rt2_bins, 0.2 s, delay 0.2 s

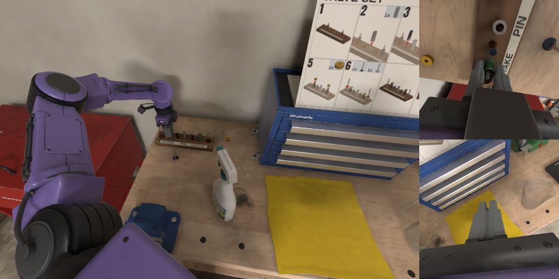R 462 -227 1272, 76 7 -64, 9 -100 -1, 4. L 503 533 931, 1 0 -100, -89 -46 0, 19. Base. Head 35 48. Camera 115 46 1546, 55 38 -74, 57 -82 0

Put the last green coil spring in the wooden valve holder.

0 128 128 128 128 128 128 244 128 128 128 128 128 128 165 128 128 128 128 128
